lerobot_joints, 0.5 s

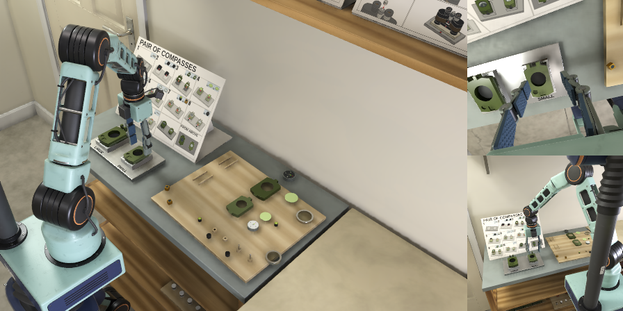R joints -24 25 12 109 -7 47 38, 409 257 92, 0 0 -100, 4 -100 0, 63. Torso joints 352. Base. Camera -271 -859 1147, 53 54 -65, 72 -69 2
{"j1.pos": -24.2, "j2.pos": 25.3, "j3.pos": 12.2, "j4.pos": 108.9, "j5.pos": -7.1, "j6.pos": 46.7, "j7.pos": 38.1, "grip.pos": 46, "t1.pos": 352.4, "forward.pos": 0.0, "left.pos": 0.0, "turn_left.pos": 0.0}

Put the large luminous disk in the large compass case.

{"j1.pos": -11.6, "j2.pos": 22.3, "j3.pos": 9.7, "j4.pos": 111.6, "j5.pos": -5.5, "j6.pos": 46.8, "j7.pos": 22.8, "grip.pos": 46, "t1.pos": 352.4, "forward.pos": -0.1, "left.pos": -0.1, "turn_left.pos": 0.0}
